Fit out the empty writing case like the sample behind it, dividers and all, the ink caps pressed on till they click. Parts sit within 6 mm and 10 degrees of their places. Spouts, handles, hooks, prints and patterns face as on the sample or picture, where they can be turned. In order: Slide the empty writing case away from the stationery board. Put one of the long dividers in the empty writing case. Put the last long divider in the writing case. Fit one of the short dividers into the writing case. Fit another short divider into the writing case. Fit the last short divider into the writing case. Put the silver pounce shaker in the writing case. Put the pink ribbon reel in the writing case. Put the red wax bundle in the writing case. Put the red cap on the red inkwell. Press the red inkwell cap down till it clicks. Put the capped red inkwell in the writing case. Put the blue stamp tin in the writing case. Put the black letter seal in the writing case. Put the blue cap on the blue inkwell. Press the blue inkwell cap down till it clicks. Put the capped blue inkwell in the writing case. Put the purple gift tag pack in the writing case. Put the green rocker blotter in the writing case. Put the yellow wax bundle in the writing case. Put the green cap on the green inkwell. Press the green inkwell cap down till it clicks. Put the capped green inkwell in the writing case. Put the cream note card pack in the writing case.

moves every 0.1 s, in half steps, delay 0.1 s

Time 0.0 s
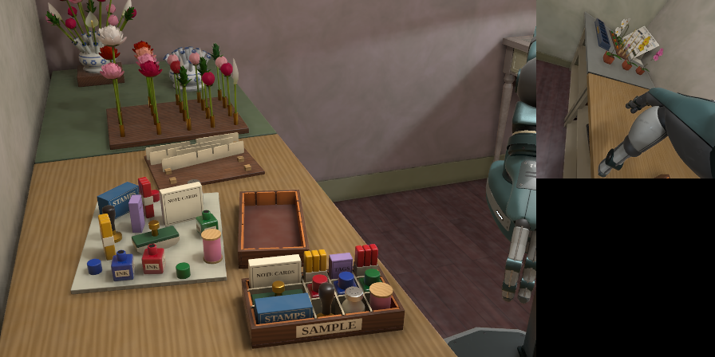C526 R581609408500600500454500411096t515488623i521606624m504606625e631545514

hold
R500496500
R500486500e500486500
R500470500e500468500
R500458502e500456500
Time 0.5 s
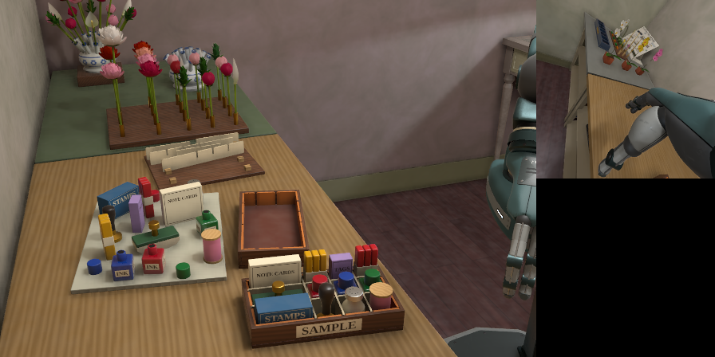C526 R581605408500600500454500411096t515488623i521606624m504606625e631542514

R500450502e500456502
R500446500e500458502
R500452500e500458500
R500458500e500458500
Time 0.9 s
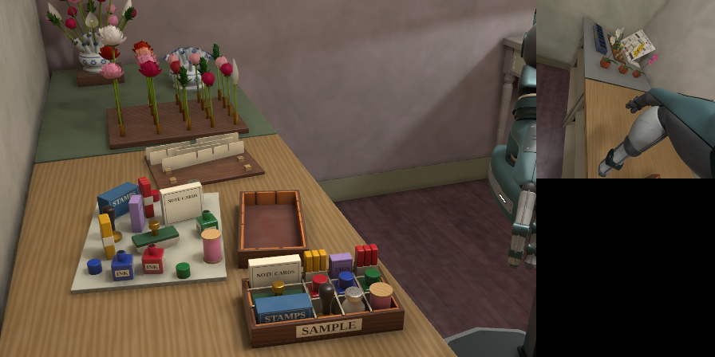C526 R581594408500600500454500411096t515488623i521606624m504606625e631533514

R500460500e500458500
R500458500e500458500
R500458500e500458500
R500460500e500458500
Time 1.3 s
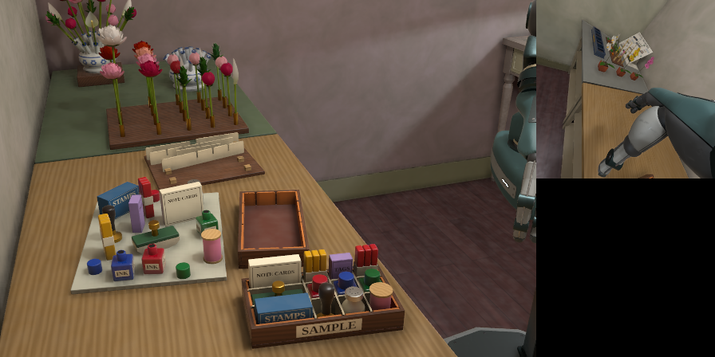C526 R581585408500600500454500411096t515488623i521606624m504606625e631523514

R500460500e500458500
R500462500e500458500
R500470502e500458500
R500484502e500474500
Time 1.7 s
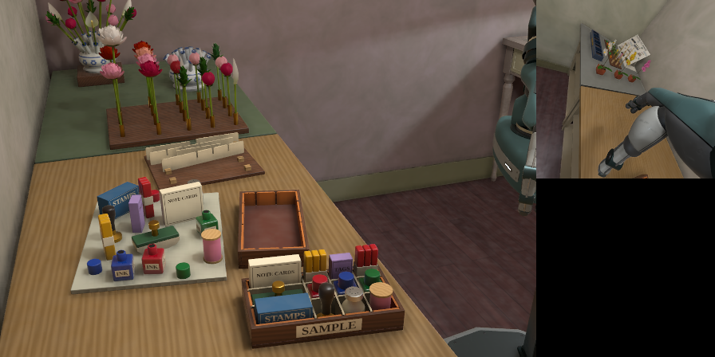C526 R581578408500600500454500411096t515488623i521606624m504606625e631514514

hold
hold
hold
hold
R499500504t500501500i500499500m500499500
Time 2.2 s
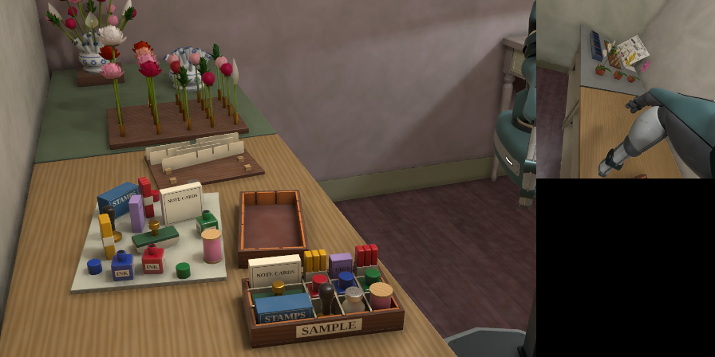C526 R581577408500600500454500411096t515488623i521606624m504606625e631513514

R489510523500504500500t500512501i500488501m500488500
R475522547498510500500t500511501i500487501
R461534569498514500500t500514501i500487501m500488500
R456540580498516500500t500513500i500488500m500488500
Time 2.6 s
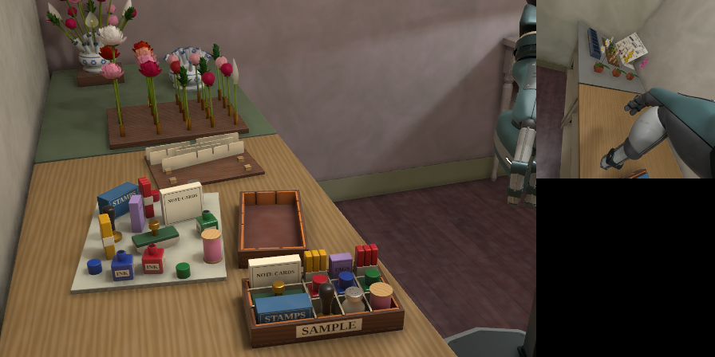C526 R577581415500600499449499414081t515498624i521594625m504596625e631511519

R451544586498518500500t500512500i500489500m500488500
R448546589498520500500t500512500i500490500m500488500
R448546593498520500500t500511500i500489500m500488500
R448546593500520500500t500510500i500488500m500488500
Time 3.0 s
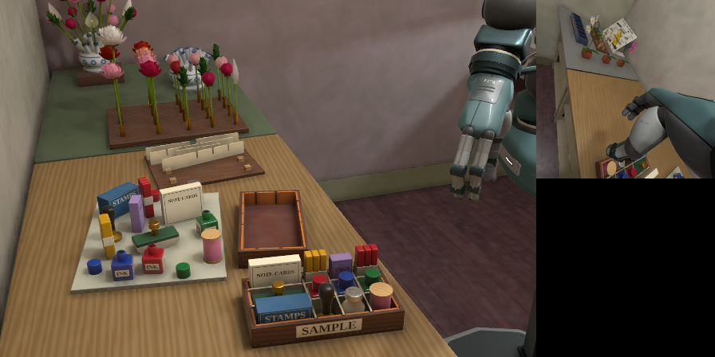C526 R567590433500600497438498422053t515513625i521580626m504581625e632508527

R448546591500522500500t500509500i500487500m500488500
R446546591498522500500t500509500i500494500m500493500
R446546591498522500500t500508500i500495500m500495500
R448546593500522500500t500504500m500496500
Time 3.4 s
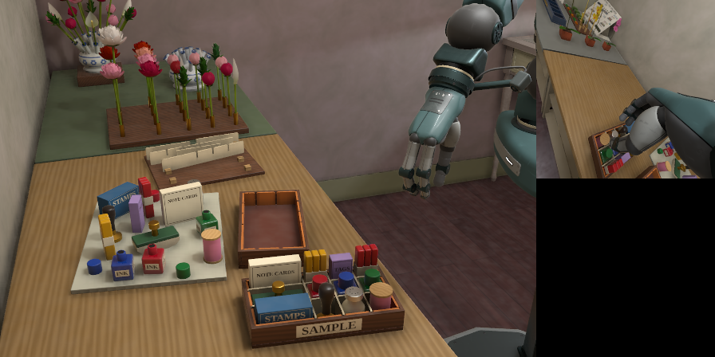C526 R557601452500600496426497433029t515524625i521568626m504569625e631507532

R448546593500524500500t500500499m500499500
R448546593498524502500t501507498i500494498m500496499
R448546593498524502500t500502500i500499500m500499500
R448546593500524502500i500501500
